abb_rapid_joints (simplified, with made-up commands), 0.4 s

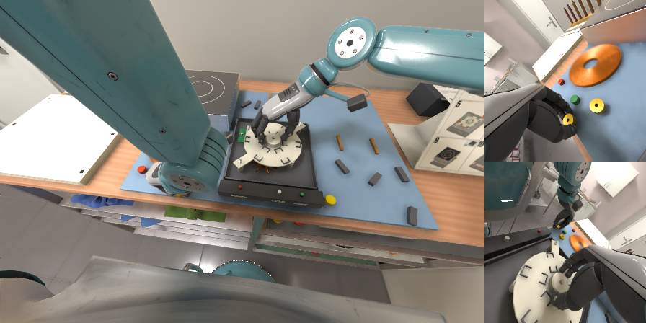R joints 112 30 -99 95 126 -58 -48, 471 -33 79, 0 0 -100, -21 98 0, 42, tips 15 18 124, 24 75 126, 6 75 124. L joints 164 -13 -142 141 124 -48 173, 313 180 29, 0 0 -100, -18 -98 0, 18, tips 15 -31 124, 24 -64 125, 7 -65 125. Torso joints 237. Base. Camera 169 9 389, 57 7 -82, 13 -99 0
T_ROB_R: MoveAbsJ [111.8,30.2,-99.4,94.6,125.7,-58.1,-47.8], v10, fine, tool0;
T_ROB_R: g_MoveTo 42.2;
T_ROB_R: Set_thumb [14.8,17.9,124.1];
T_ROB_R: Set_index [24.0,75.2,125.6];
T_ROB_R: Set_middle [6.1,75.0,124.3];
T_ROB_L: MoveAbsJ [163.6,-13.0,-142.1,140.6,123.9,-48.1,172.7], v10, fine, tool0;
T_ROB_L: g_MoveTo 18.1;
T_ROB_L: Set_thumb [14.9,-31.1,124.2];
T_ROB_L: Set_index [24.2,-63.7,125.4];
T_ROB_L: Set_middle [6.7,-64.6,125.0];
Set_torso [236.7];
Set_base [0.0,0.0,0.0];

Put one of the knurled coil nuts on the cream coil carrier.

T_ROB_R: MoveAbsJ [113.2,31.0,-98.2,94.9,126.4,-59.6,-46.6], v50, fine, tool0;
T_ROB_R: g_MoveTo 39.1;
T_ROB_R: Set_thumb [14.7,21.3,124.1];
T_ROB_R: Set_index [24.0,73.3,125.6];
T_ROB_R: Set_middle [6.2,73.4,125.0];
T_ROB_L: MoveAbsJ [163.9,-12.8,-141.9,140.6,124.1,-48.4,172.4], v10, fine, tool0;
T_ROB_L: g_MoveTo 3.5;
T_ROB_L: Set_thumb [15.8,-43.3,120.7];
T_ROB_L: Set_index [22.8,-56.6,123.0];
T_ROB_L: Set_middle [6.5,-59.4,123.1];
Set_base [0.0,0.1,0.0];
